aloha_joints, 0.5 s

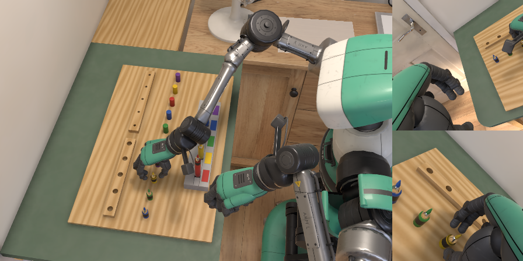R joints 127 10 -117 89 -111 54 -99, 610 72 45, 9 2 -100, 98 18 9, 30, tips 15 24 124, 23 70 125, 6 70 125, -10 41 66, -22 39 59. L joints 137 77 -71 132 97 -106 62, 381 249 280, 0 -1 -100, -99 -15 1, 42, tips 15 -18 124, 23 -75 125, 6 -75 125, -10 -40 66, -21 -39 59. Torso joints 149. Base. Camera 387 698 1121, 9 -59 -80, -99 -15 0
[2.400, 1.336, -1.239, 2.297, 1.696, -1.849, 1.090, 0.44, 0.015, -0.018, 0.124, 0.023, -0.075, 0.125, 0.006, -0.075, 0.125, -0.010, -0.040, 0.066, -0.021, -0.039, 0.059, 2.214, 0.179, -2.038, 1.555, -1.942, 0.945, -1.721, 0.32, 0.015, 0.024, 0.124, 0.023, 0.070, 0.125, 0.006, 0.070, 0.125, -0.010, 0.041, 0.066, -0.022, 0.039, 0.059, 0.149, 0.000, 0.000, 0.000]

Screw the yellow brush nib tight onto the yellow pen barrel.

[2.398, 1.337, -1.240, 2.298, 1.696, -1.848, 1.090, 0.44, 0.015, -0.017, 0.124, 0.023, -0.075, 0.125, 0.006, -0.075, 0.125, -0.010, -0.040, 0.066, -0.021, -0.040, 0.059, 2.193, 0.174, -2.047, 1.556, -1.971, 0.939, -1.699, 0.17, 0.015, 0.032, 0.124, 0.023, 0.062, 0.125, 0.006, 0.062, 0.125, -0.010, 0.040, 0.066, -0.021, 0.039, 0.059, 0.150, 0.000, 0.000, 0.000]
